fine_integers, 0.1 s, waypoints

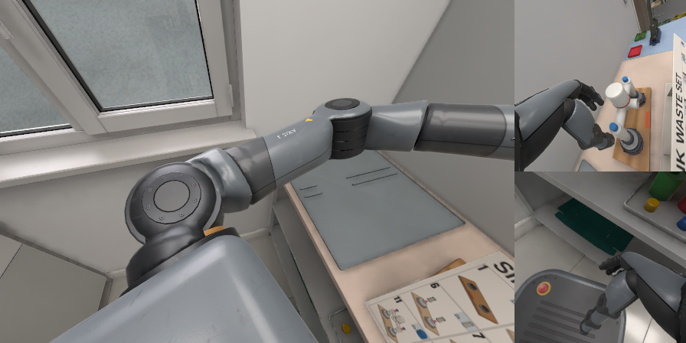R 190 -64 428, -37 37 -85, 90 -9 -43, 96, tips 17 -13 122, 29 106 123, 6 107 125, -18 107 121. L 599 -204 1148, -2 -10 -99, -45 89 -8, 59, tips 16 -9 123, 27 -85 125, 6 -85 125, -13 -40 66. Base. Head 54 46. Camera 97 66 1416, 41 56 -72, 81 -59 0
19016,-6417,42837,-19845,-16643,615,9600,1690,-1274,12192,2907,10604,12346,560,10707,12459,-1798,10689,12105,59917,-20355,114842,7143,-30107,1459,5938,1643,-883,12350,2701,-8468,12458,560,-8474,12452,-1313,-4033,6611,0,0,0,9431,7998

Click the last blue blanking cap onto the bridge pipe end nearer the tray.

18990,-6460,42815,-19846,-16650,597,9600,1682,-1266,12195,2905,10594,12350,560,10697,12462,-1797,10676,12109,59693,-20235,114790,7099,-30055,1404,5933,1660,-902,12360,2729,-8439,12513,560,-8557,12504,-1332,-4034,6632,1,0,6,9404,7990
